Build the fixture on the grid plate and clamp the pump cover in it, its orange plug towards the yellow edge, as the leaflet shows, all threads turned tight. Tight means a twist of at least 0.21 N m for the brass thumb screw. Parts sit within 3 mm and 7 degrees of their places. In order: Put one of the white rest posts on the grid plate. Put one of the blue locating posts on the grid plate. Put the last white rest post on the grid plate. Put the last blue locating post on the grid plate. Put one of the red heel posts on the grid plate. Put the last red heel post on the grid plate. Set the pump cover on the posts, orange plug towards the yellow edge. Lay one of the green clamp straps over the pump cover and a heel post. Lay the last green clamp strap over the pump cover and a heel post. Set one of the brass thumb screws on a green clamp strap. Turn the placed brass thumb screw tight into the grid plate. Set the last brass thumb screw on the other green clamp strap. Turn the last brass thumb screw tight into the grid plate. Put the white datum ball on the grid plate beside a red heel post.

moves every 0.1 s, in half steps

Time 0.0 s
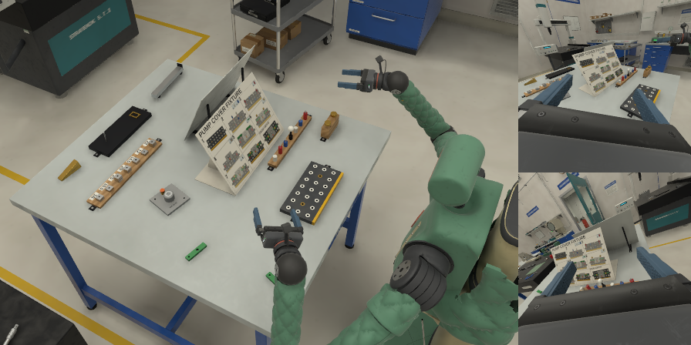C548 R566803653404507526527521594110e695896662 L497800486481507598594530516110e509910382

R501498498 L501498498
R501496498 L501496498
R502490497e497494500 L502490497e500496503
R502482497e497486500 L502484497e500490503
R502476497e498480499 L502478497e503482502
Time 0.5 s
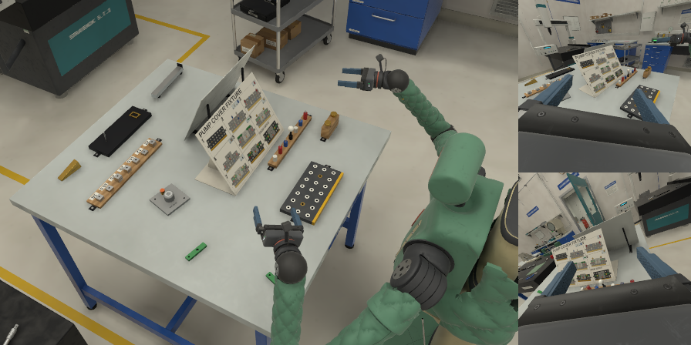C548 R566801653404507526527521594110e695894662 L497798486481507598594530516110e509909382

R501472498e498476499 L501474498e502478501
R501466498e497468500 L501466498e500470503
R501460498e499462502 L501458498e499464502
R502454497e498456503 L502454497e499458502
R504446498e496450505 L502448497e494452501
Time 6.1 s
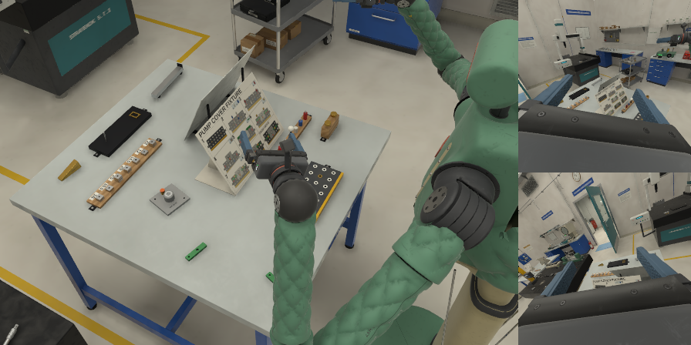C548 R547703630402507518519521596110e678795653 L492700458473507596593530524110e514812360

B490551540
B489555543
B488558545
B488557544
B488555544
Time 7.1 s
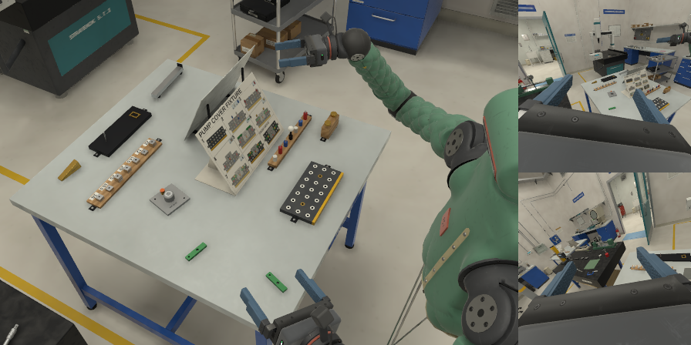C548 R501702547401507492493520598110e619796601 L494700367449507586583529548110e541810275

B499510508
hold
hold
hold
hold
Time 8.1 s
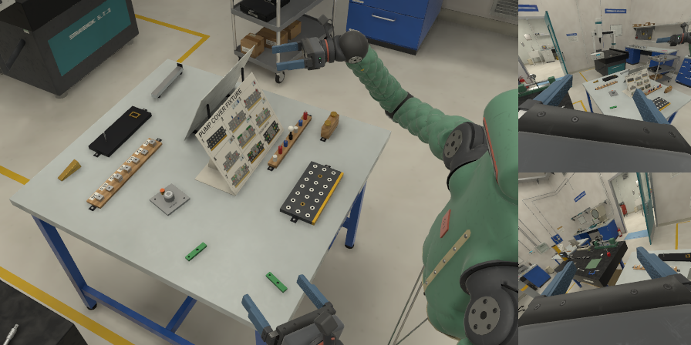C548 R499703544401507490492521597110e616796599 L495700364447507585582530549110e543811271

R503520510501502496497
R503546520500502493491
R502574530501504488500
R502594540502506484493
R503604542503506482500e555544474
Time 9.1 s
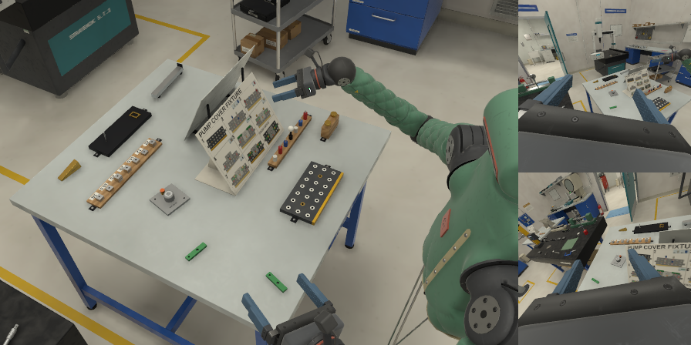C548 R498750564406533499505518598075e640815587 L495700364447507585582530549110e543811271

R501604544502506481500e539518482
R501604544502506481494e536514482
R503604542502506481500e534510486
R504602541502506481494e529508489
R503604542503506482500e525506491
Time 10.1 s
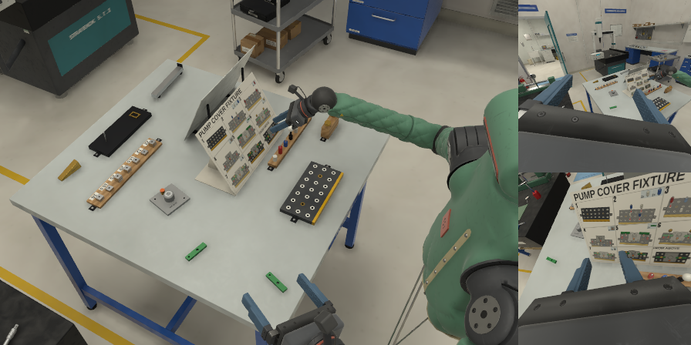C548 R498808588422562510520510598044e658821579 L495700364447507585582530549110e543811271

R503602542502506481500
R504602544502506481494
R503602542503506482500
R503600542503506482494
R504598541503506482500
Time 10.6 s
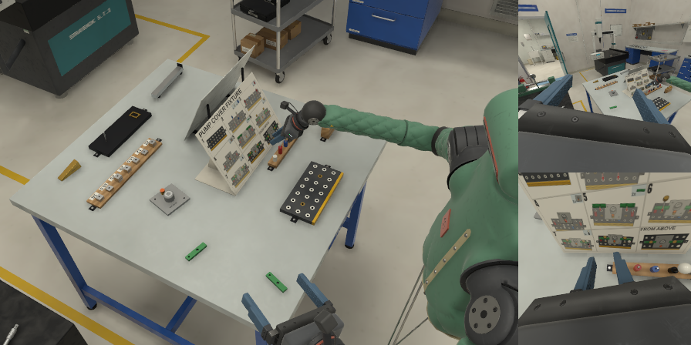C548 R498837600434574515526504596032e658822578 L495700364447507585582530549110e543811271

R505592536502506484500
R504576524500504487500
R505552514502502491500
R505530506
R503512500501502498500
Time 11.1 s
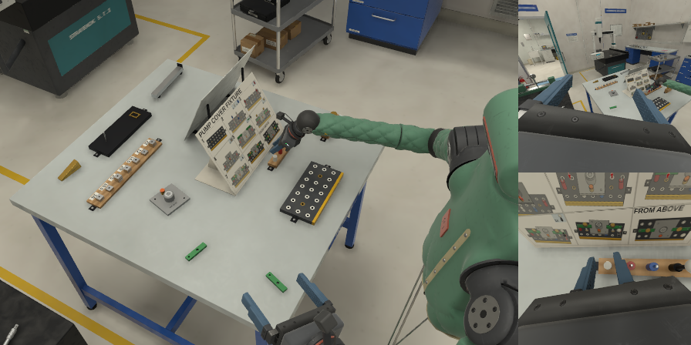C548 R499853605441579518529500596032e655823578 L495700364447507585582530549110e543810271

R502504497
hold
hold
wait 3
R502492497
hold
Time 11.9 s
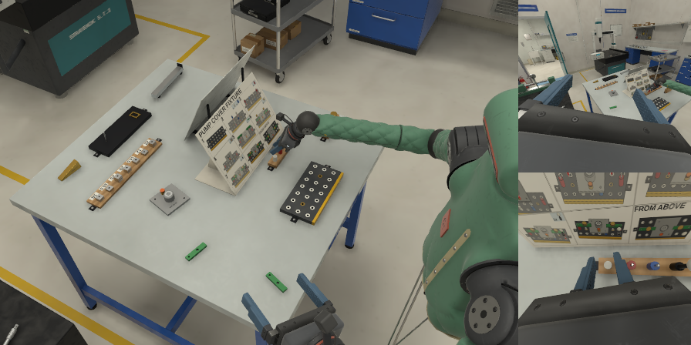C548 R499854605442579518529500596032e655824577 L495700364447507585582530549110e543811271

hold
hold
R504514498
R504530498
R503540500
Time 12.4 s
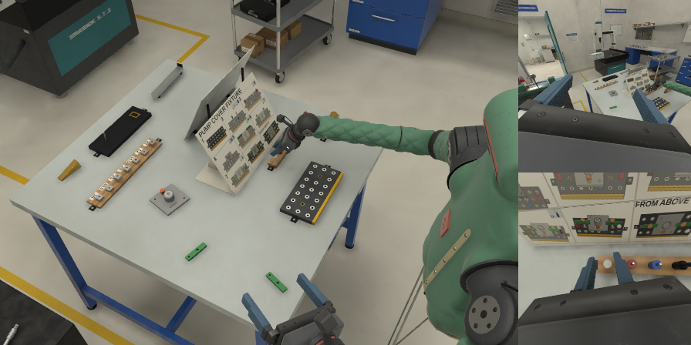C548 R499857605442579518529500596032e656825576 L495700364447507585582530549110e543811271

R501540498499498502500
R502534497
R502524497
R502512497
hold
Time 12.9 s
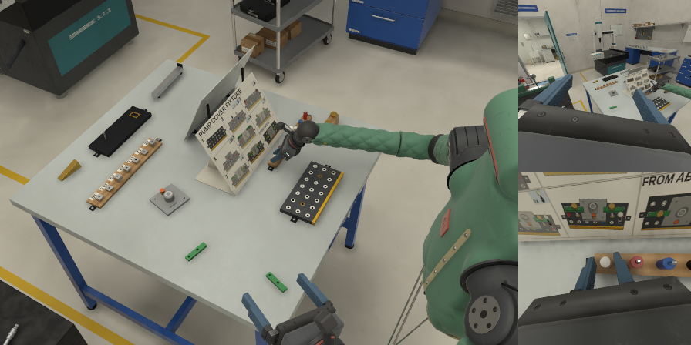C548 R499865605441579517528501596032e656827574 L495700364447507585582530549110e543811271

hold
R503496500500500500468
hold
hold
hold
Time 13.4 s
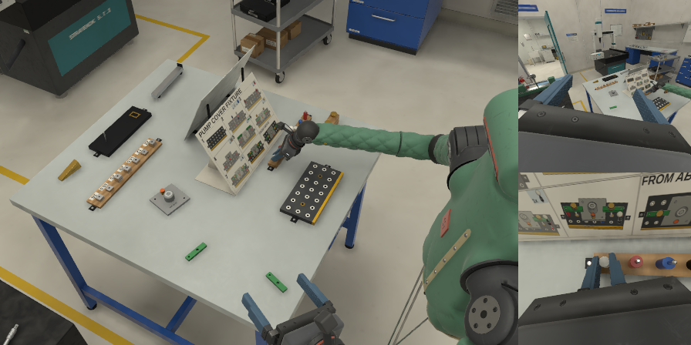C548 R499865605441579517529501596016e656827574 L495700364447507585582530549110e543811271

hold
hold
R501480498
R504462495
R517454485500502500500
R534458468500504500500
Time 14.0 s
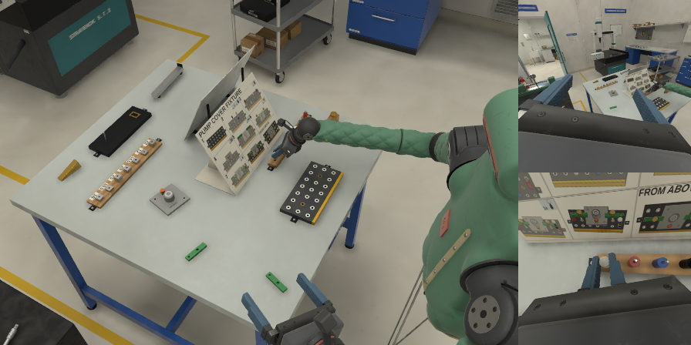C548 R500860604441579517529501596016e657825575 L494700364447507585582530549110e543811271

R555470452500506500500
R569480437500506500500
R574486433502506501500
R575490432500508500500
R572492432500508500500
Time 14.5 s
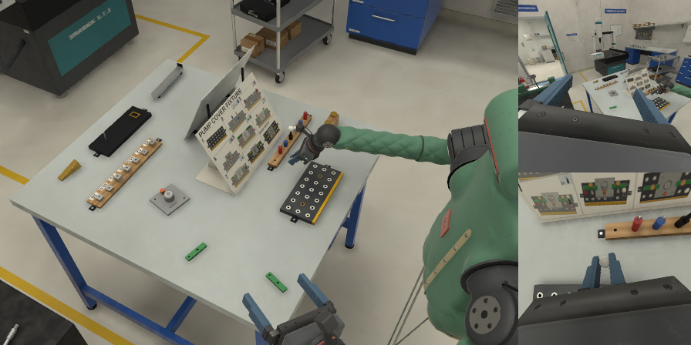C548 R516855590442579521534500594016e675828566 L495700364447507585582530549110e543811271

R568496438500506500500
R551508453500504500500
R533516470500504500500
R515516487
R506512495
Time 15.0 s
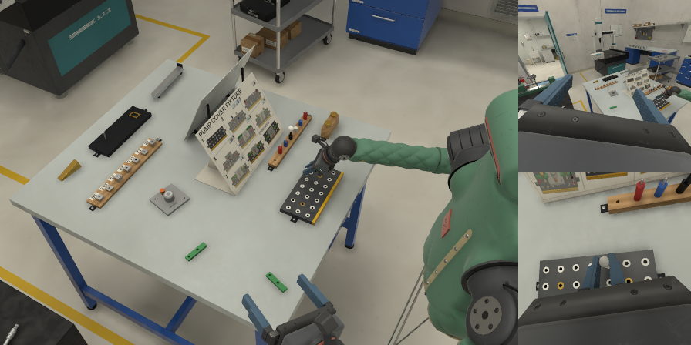C548 R529856578443579524539500592016e686831556 L495700364447507585582530549110e543811271

R503508500
R502506501
hold
R503500500
hold
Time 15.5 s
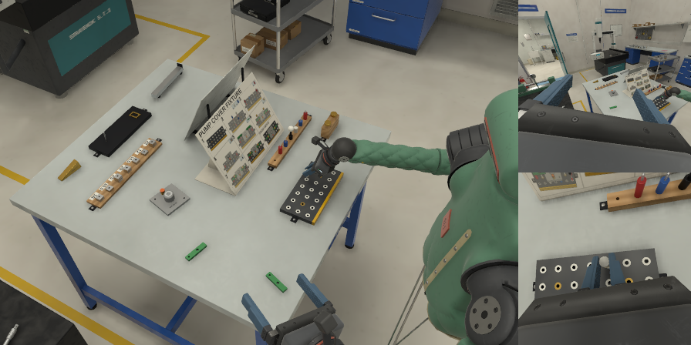C548 R530859578443579524539500592016e686831555 L495700364447507585582530549110e543811271

hold
hold
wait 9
R502504501
R503510502
R504512501
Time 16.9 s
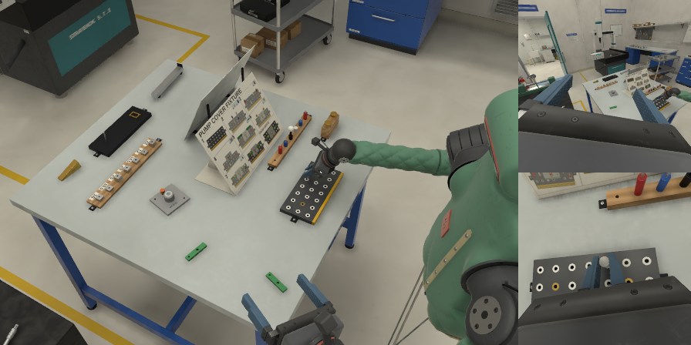C548 R530860578443579524539500592016e686831555 L495700364447507585582530549110e543811271

R503510500
R501510498
R501512498
R503516500
R502516501
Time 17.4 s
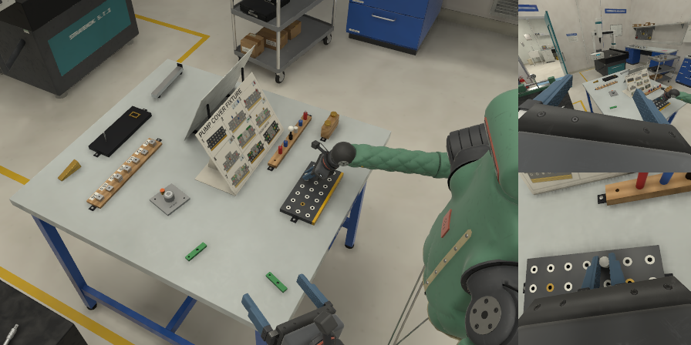C548 R530865578443579524539500592016e686832553 L495700364447507585582530549110e543811271

Re492498507
R503504500
hold
hold
R503504500500500497514
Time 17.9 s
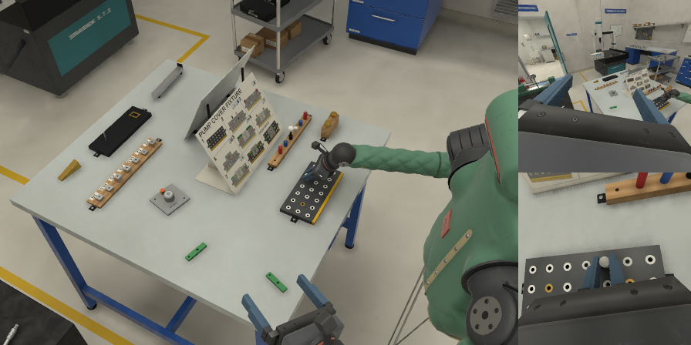C548 R530865578443578524539500592016e686832554 L495700364447507585582530549110e543811272

hold
hold
hold
hold
hold
hold
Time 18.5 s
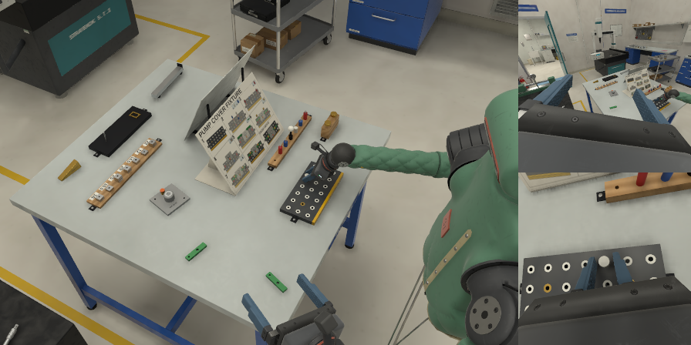C548 R530866578444579524539500592030e686832554 L495700364447507585582530549110e543811271

R502480501
R498462506500502500500
R491448528500506500500
R481442554499508502500
R473456575500510500500
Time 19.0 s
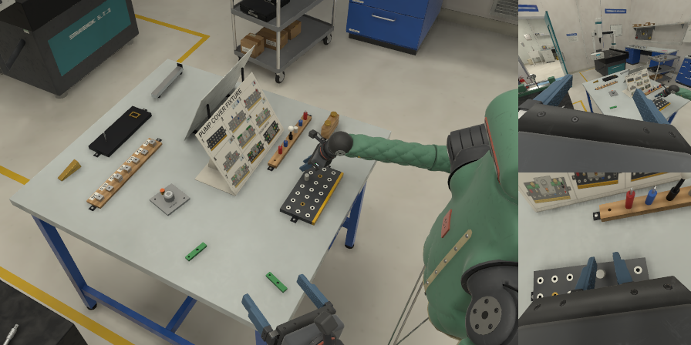C548 R527855586444579526543500590030e683830558 L495700364447507585582530549110e543811271

R467474588500510500500
R466484593500510500500
R466490593500512500500
R466490593502512501500
R466490593502512501500
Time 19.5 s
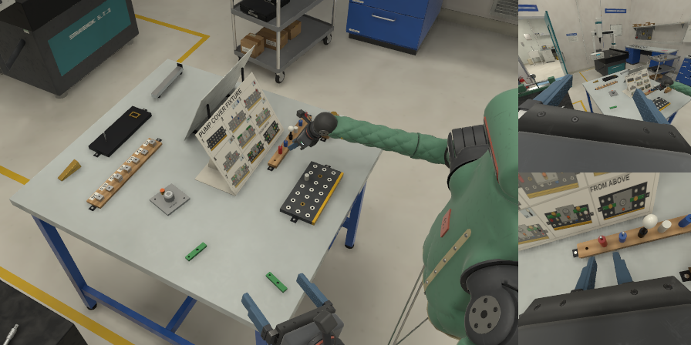C548 R517852612447579532552500585030e669829568 L494700364447507585582530549110e543811271

R470494585500510500500
R473498578500508500500
R483506552502506501500
R491514528502504501500
R498514509
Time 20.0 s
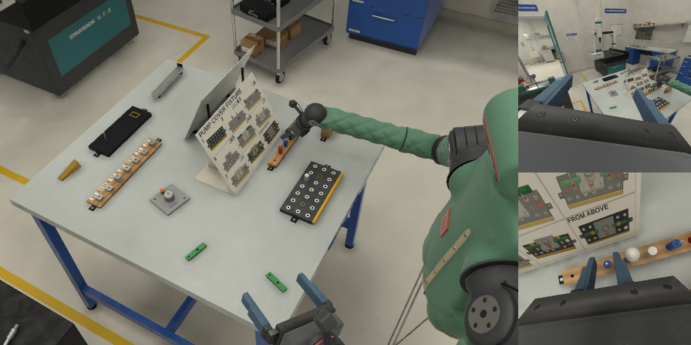C548 R511855627449579534557501582030e659828572 L495700364447507585582530548110e543811271

R500506500
R502500497
hold
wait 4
R502496497
hold
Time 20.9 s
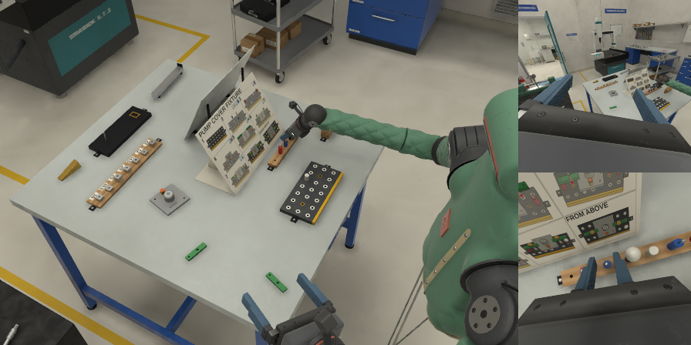C548 R511856627449579535557500582030e659828572 L495700364447507585582530549110e543811271

hold
hold
R501510498
R501524498
R502532497
R502532497
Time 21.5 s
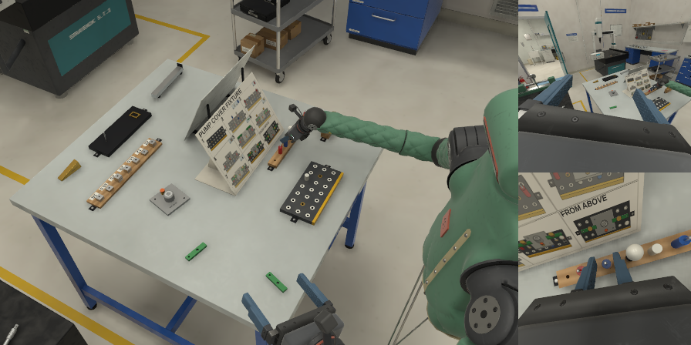C548 R511860627449579535557500582030e659829571 L495700364447507585582530549110e543811271

R502530497
R501520498
R501510498
hold
hold
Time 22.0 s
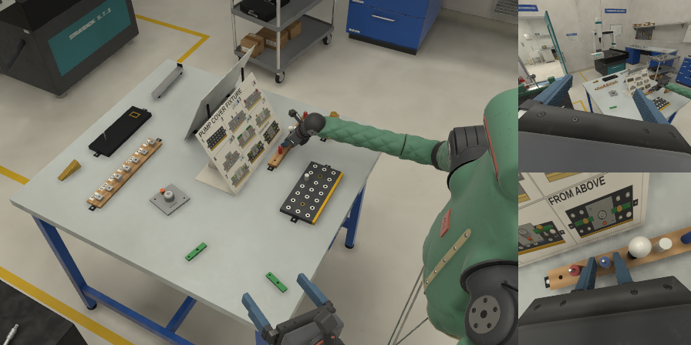C548 R511866627449579535557500582030e659831569 L495700364447507585582530549110e543811271

R503496500500502500470
hold
hold
hold
hold
hold
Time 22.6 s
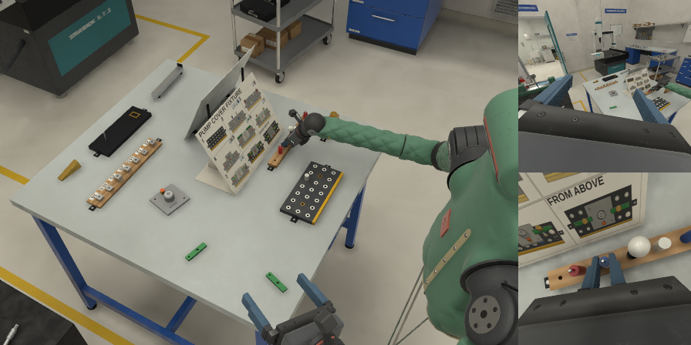C548 R511866627450579535558500582016e659831569 L495700364447507585582530549110e543811271

R501478498
R502460494500498500500
R510454475500494500500
R521460450500490500500
R530472425500486500500
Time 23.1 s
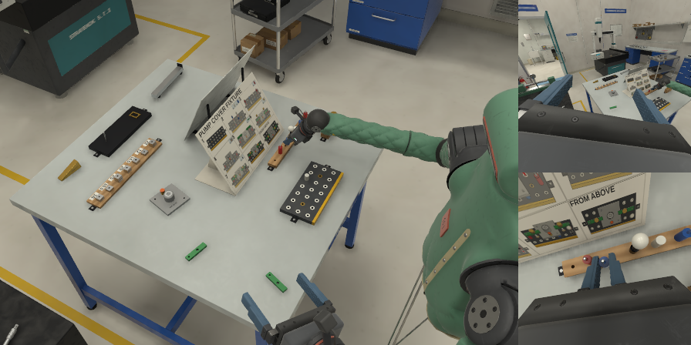C548 R513857620448579533553500585016e662829570 L495700364447507585582530548110e543811271

R535482406500484500500
R533488394500482500500
R529488394500480500500
R521490395500480500500e532492492
R515492393500482500500
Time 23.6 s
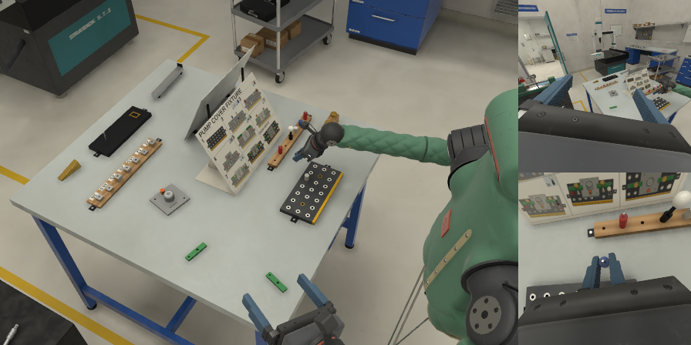C548 R521855592443579524538500592016e676828565 L495700364447507585582530549110e543811271

R506492394500482500500
R499490390498480499500
R495496392498482499500
R494502402500482500500
R496516426500486500500
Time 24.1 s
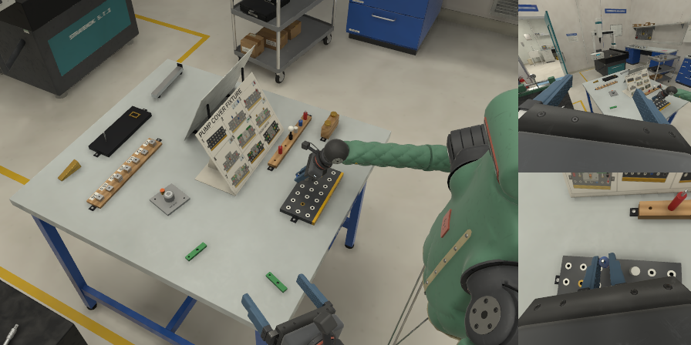C548 R520854564440579514522499597016e678829562 L494700364447507585582530549110e543811271

R498526453499490502500
R500524480499494502500
R502516494e495500504
R502510501
R502506501
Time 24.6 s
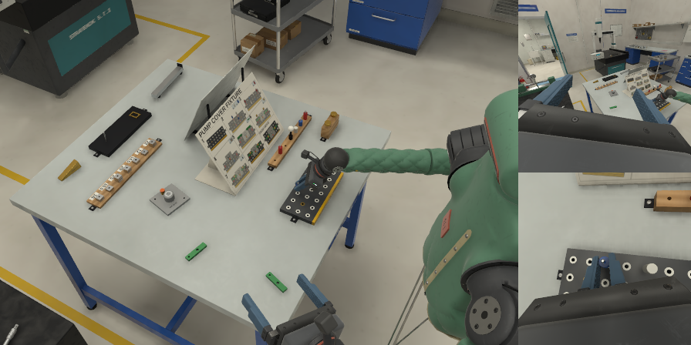C548 R520860560440579512519500598016e678831561 L495700364447507585582530549110e543811271

hold
hold
R503498500
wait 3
R502498501
hold
R502498501
hold
hold
R503504500
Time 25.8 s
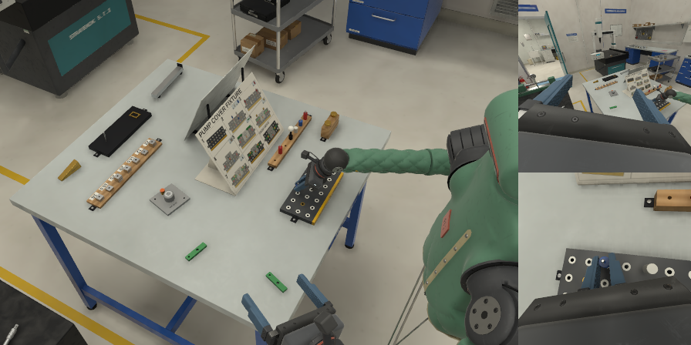C548 R520861560440579512519500598016e678831561 L495700364447507585582530549110e543811271

R503510500
R503512500
R503514500
R501516498
R501518498
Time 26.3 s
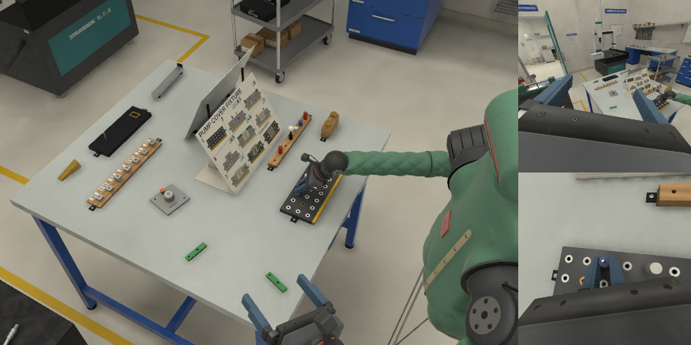C548 R520865560440579512519500598016e679832559 L495700364447507585582530549110e543811271

R503510500
hold
hold
R503502500500500497514
hold
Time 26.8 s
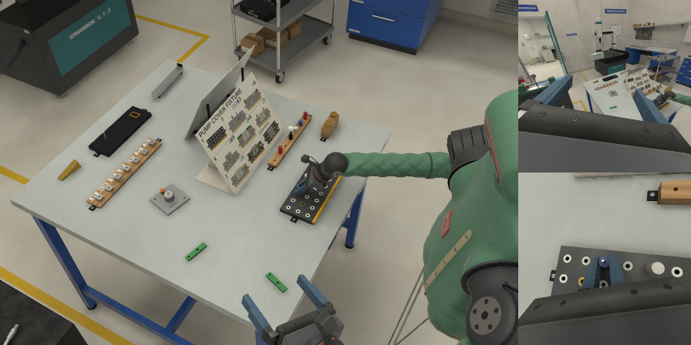C548 R520866560440579512519500598016e679832559 L495700364447507585582530549110e543811271

hold
hold
hold
hold
R502476501
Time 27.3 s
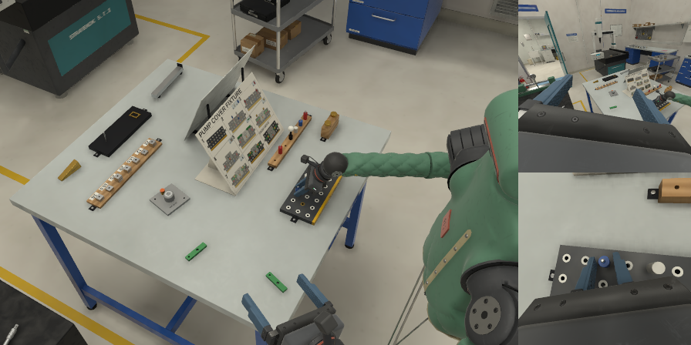C548 R520866560440579512519500598030e679832559 L495700364447507585582530549110e543811271

R502452504499502502500
R508428519499504502500 L503498500
R518414539500506500500
R528424565500506500500
R536448588500506500500
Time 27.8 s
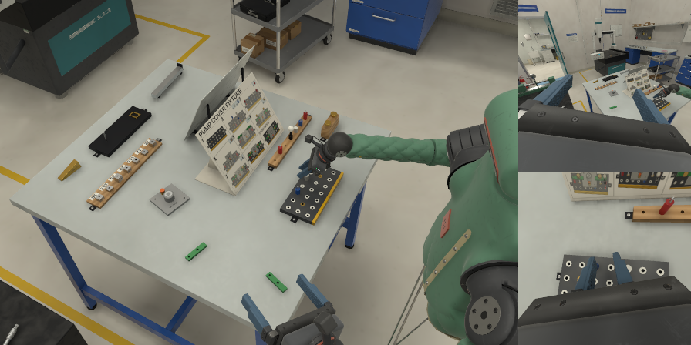C548 R524848571440579514523500597030e681826565 L494700364447507585582530549110e543811271

R540472602500506500500e529458525
R538488605500506500500e527462521
R534496610500508500500e519470517
R527496612501508498500e508476519
R514496609503506500500e493478522
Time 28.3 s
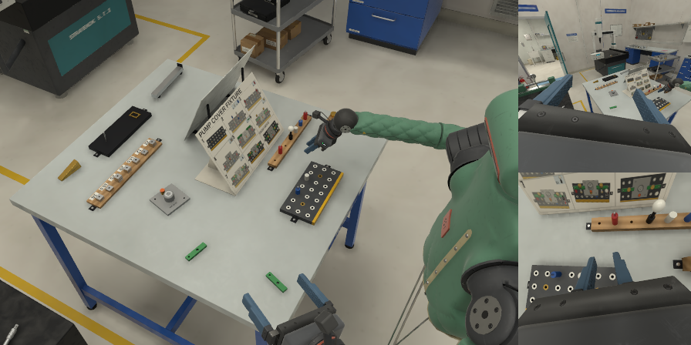C548 R532845601442579517529500596030e688816570 L495700364447507585582530549110e543811271

R505496612502506501500e481480528
R493496611500508500500e469482534
R483496611500508500500e457482540
R477496606501506498500
R471498606503506500500
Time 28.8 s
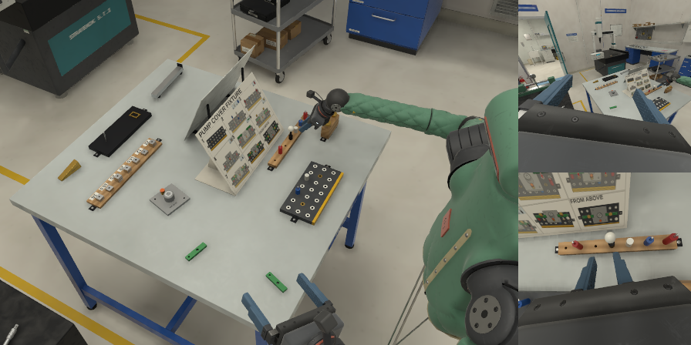C548 R528845631443580520534500594030e680811579 L495700364447507585582530549110e543811272

R470510598502508501500
R474526589500508500500
R484534556
R494538528502504501500
R499528504
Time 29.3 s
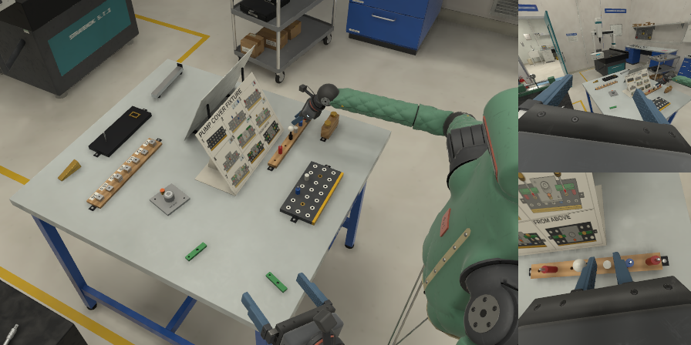C548 R522854648444579523539501592030e669810584 L494700364447507585582530548110e543811271

R502514497
hold
hold
hold
hold
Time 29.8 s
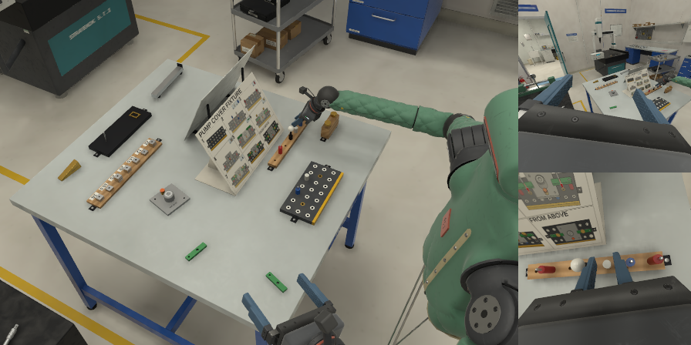C548 R522856648444579524539500592030e669811583 L495700364447507585582530549110e543811271

R501496498
hold
R501494496
hold
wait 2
R501510498
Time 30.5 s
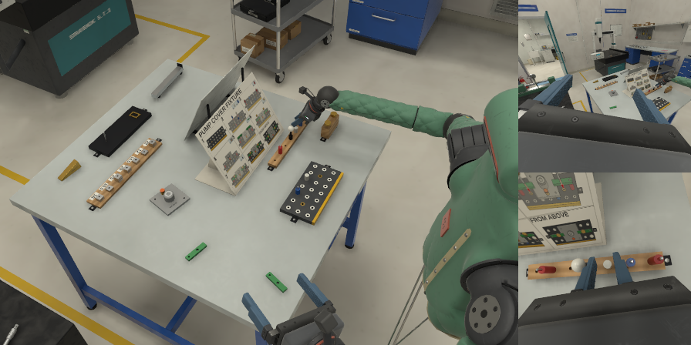C548 R522855647444579524539500592030e669811583 L495700364447507585582530549110e543811271

R501524498
R502532497
R502532497
R502528497
R501520498
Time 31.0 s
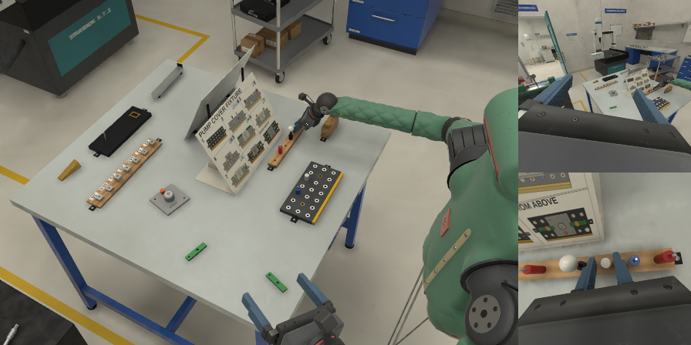C548 R522864647444579524539500592030e668814582 L495700364447507585582530549110e543811271

R501510498
R502500497
hold
R502496497500500500470
R501496498
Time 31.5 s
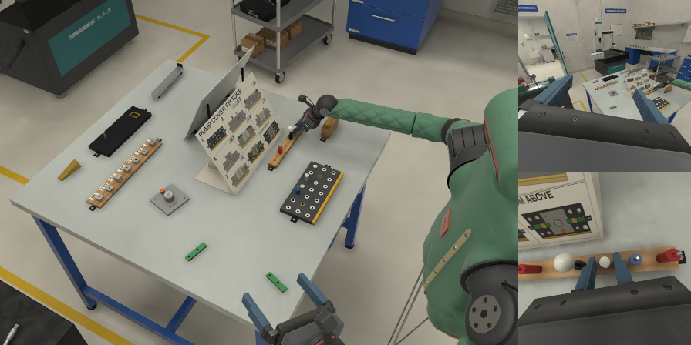C548 R522866647444579524539500592030e668815581 L495700364447507585582530549110e543811271

hold
hold
hold
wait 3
R502478497
R505460494
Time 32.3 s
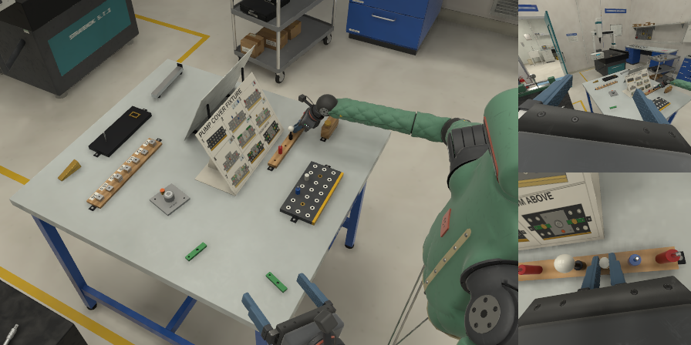C548 R522865647444579524539500592016e668814581 L495700364447507585582530549110e543811271

R524452478500496500500
R547460458500492500500
R568472441500488500500
R578486431500486500500
R585494426500486500500
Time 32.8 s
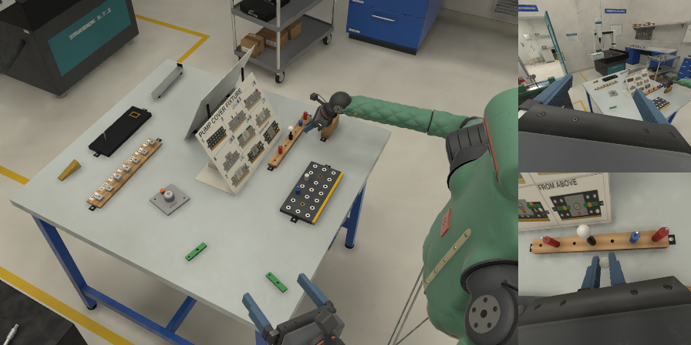C548 R535857636442579519532500595016e684810577 L495700364447507585582530549110e543811271

R585496426500486500500
R583498425500486500500
R583498422500486500500
R576496417500486500500
R566494412500486500500
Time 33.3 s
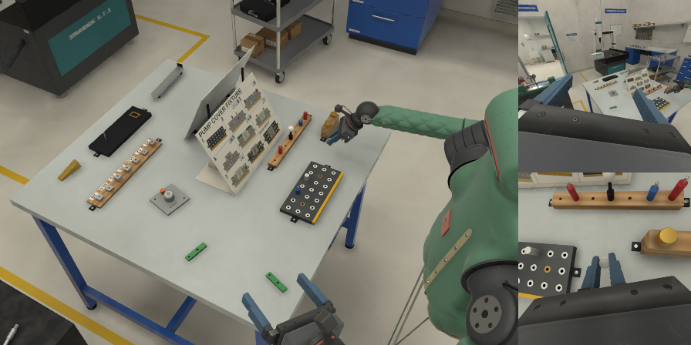C548 R557856616440579512520499598016e707808562 L495700364447507585582530549110e543811272

R541494401499486502500
R516494394497486500500
R490496391498486499500
R469496393500486500500e492508501
R454496399500486500500
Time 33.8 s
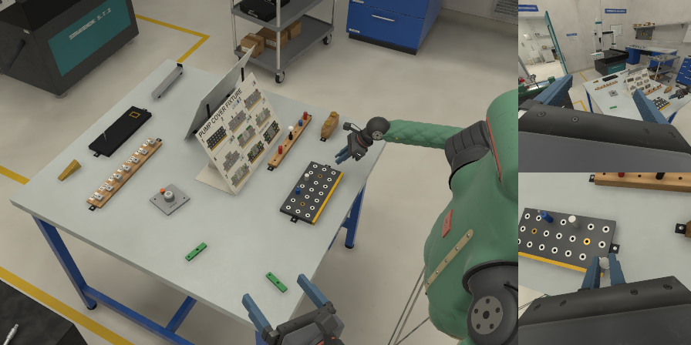C548 R561856591439579505508500600016e715808554 L495700364447507585582530549110e543811272

R446496406500486500500
R442494405499486502500
R442494405499486502500
R444496406500486500500
R447498409500486500500e440528525
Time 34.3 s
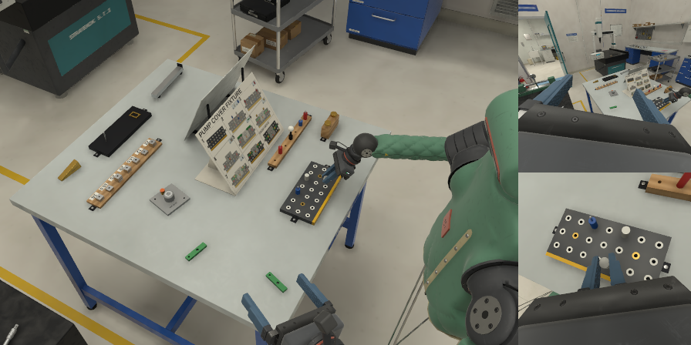C548 R546855565439579498496500600016e704816558 L494700364447507585582530549110e543811272

R457506424498488499500
R470514447497492500500
R485516473499494502500
R497514490
R503510500
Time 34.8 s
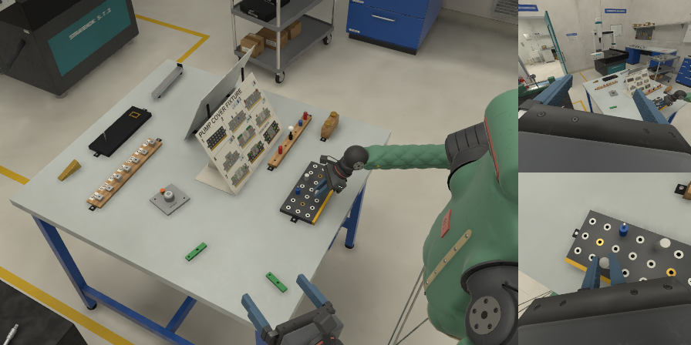C548 R537858550439579492488500599016e696821559 L494700364447507585582530549110e543811271

R503508500
R502504501
hold
hold
hold
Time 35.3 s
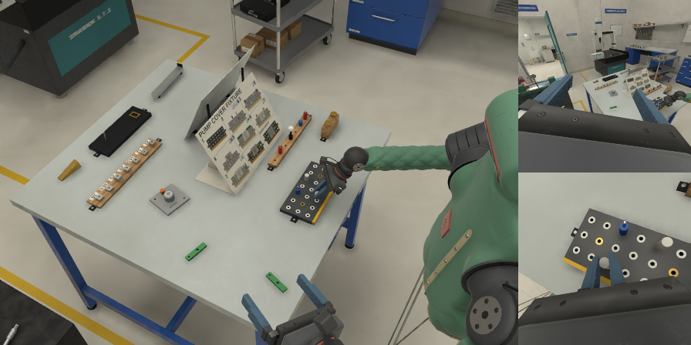C548 R537860550439579492487500599016e696821559 L494700364447507585582530549110e543811271

hold
hold
R503498500
R504498501
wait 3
R500504500
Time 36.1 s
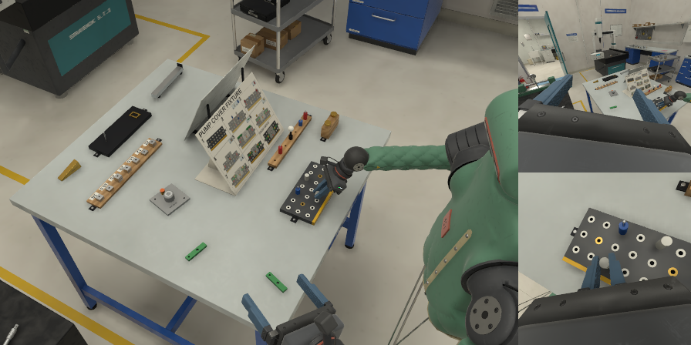C548 R537860550439579492488500599016e697821559 L495700364447507585582530549110e543811271

R500512500
R501514498
R503512500
R503514500
R503518500
